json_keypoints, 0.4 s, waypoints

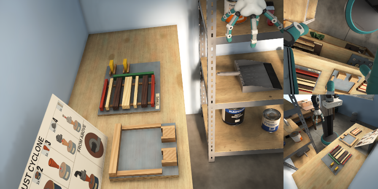R 358 -358 325, 0 0 -100, 34 94 -1, 131, tips 0 -74 147, 112 -36 129, 43 59 147, -43 59 147, -112 -36 129. Base. Camera 357 712 985, 30 -69 -66, -95 -28 -14
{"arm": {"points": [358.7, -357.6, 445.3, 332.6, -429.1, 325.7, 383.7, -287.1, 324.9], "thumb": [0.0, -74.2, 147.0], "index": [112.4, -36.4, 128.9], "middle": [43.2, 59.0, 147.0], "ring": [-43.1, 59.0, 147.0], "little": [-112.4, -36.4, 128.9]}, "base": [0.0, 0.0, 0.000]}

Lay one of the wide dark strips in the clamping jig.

{"arm": {"points": [438.8, -321.0, 439.0, 401.5, -370.5, 319.2, 476.3, -272.6, 318.8], "thumb": [0.0, -64.3, 147.0], "index": [112.5, -36.4, 128.8], "middle": [32.4, 44.8, 147.0], "ring": [-32.4, 44.8, 147.0], "little": [-112.5, -36.4, 128.8]}}
